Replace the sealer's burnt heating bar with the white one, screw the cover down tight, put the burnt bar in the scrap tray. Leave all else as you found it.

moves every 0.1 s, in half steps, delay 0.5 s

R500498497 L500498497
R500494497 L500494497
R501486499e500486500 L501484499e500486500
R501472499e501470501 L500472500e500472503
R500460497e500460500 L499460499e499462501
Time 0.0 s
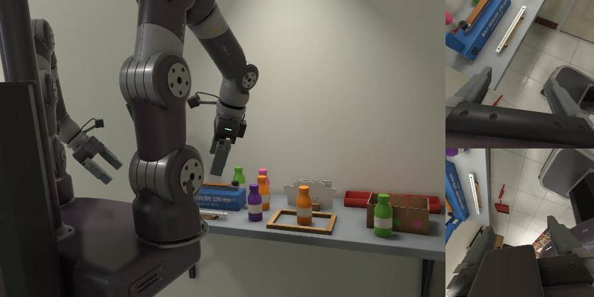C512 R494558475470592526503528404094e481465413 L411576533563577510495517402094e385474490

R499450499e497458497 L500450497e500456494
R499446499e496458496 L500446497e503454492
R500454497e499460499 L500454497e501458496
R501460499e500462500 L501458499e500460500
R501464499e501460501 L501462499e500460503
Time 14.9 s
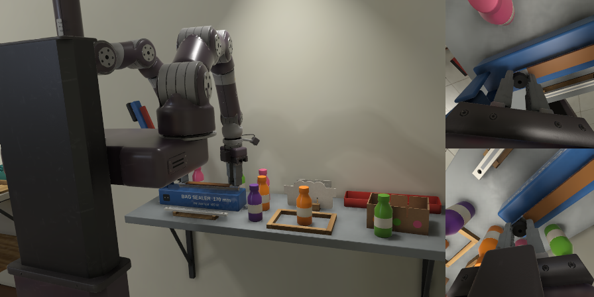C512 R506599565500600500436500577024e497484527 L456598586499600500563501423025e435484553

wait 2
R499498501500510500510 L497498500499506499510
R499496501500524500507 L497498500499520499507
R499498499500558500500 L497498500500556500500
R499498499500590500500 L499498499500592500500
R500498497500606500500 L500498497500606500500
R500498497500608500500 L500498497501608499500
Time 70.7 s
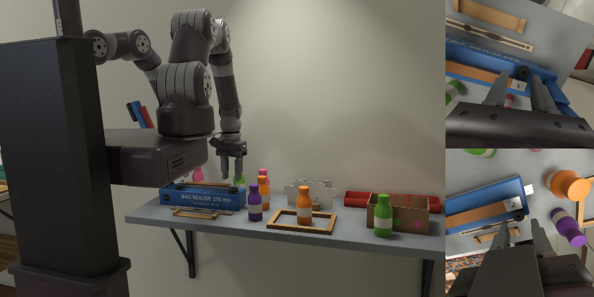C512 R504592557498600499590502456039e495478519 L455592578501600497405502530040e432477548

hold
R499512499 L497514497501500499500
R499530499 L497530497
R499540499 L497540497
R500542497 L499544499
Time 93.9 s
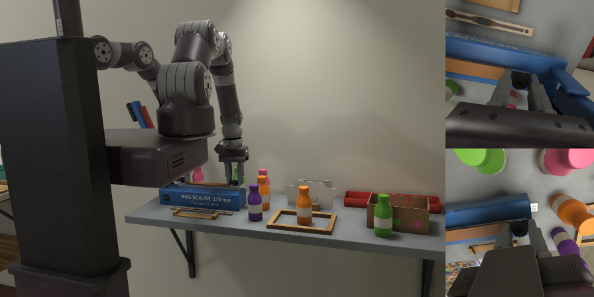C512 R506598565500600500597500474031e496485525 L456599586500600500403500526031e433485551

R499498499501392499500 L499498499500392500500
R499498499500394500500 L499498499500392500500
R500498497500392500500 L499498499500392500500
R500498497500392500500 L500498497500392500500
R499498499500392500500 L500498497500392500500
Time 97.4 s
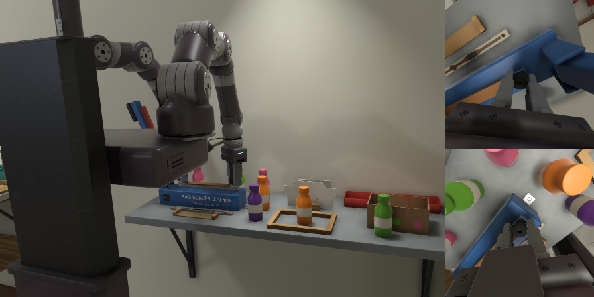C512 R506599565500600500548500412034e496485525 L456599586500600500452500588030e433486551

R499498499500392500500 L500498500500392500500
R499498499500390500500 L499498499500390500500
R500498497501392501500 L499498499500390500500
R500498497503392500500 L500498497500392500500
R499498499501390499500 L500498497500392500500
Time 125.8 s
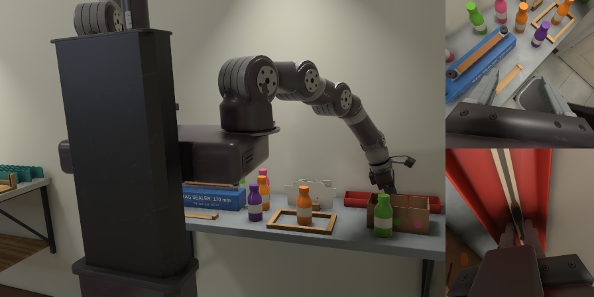C512 R638617547537593508537477590019e573524505 L467567540560579513522500402070e431453523

R497400497
R493396493497502500500
R483400480493502498500
R470408460487502493500
R454424441482502490500
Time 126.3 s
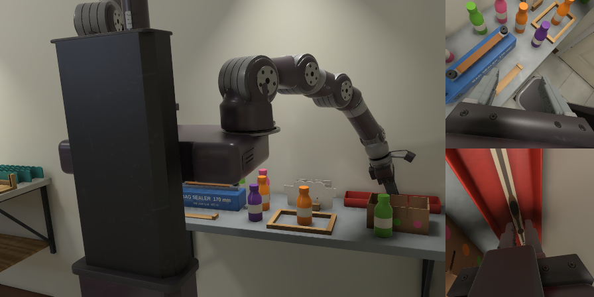C512 R638610547537593508537477590019e574516505 L467567540560579513522500402070e431453523

R442442425478502488500
R438458418475504485540
R438464416475504485540
R442468423476504487532
R452472436479502490500
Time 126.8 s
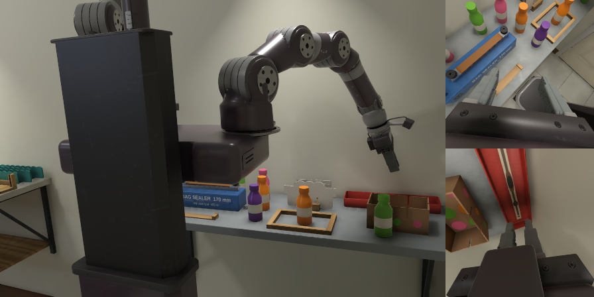C512 R635585542540592504537480591019e571489504 L467567540560579513522500402070e431453523

R465480453485502493500
R477486467490502496500
R486492483493502498500
R494496491
hold
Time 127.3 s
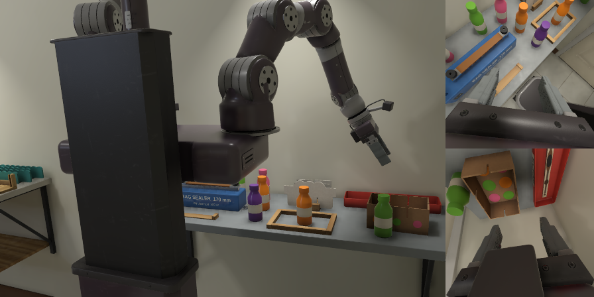C512 R619573522551585485537494592069e558471499 L467567540560579513522500402070e431453523

hold
hold
hold
hold
hold
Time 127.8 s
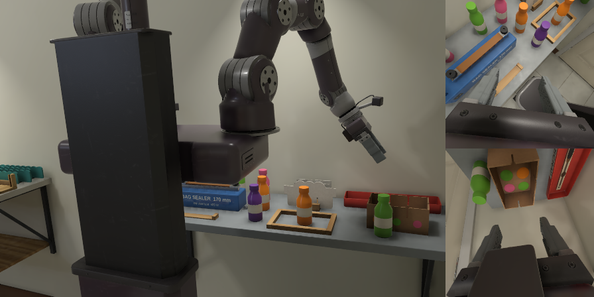C512 R613569515554581477538500592069e554467498 L467567540560579513522500402070e431453523

hold
hold
hold
hold
hold
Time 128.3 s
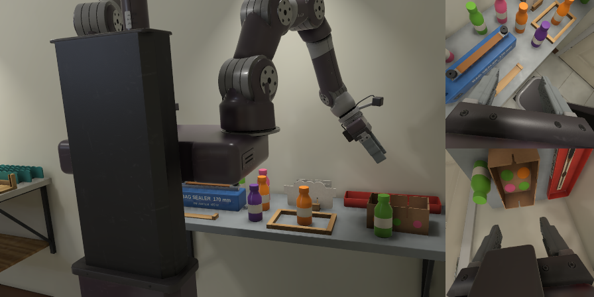C512 R613570514554581477538500592069e554467498 L467567540560579513522500402070e431453523

hold
hold
hold
hold
hold
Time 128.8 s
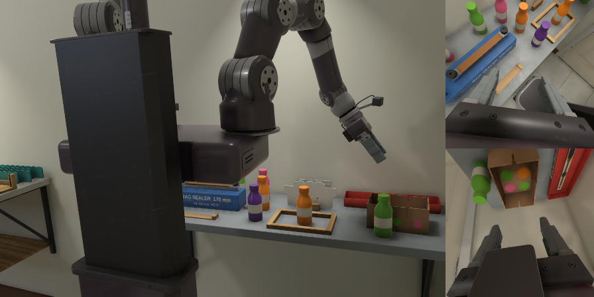C512 R613570515554581477538500592069e554467498 L467567540560579513522500402070e431453523

done
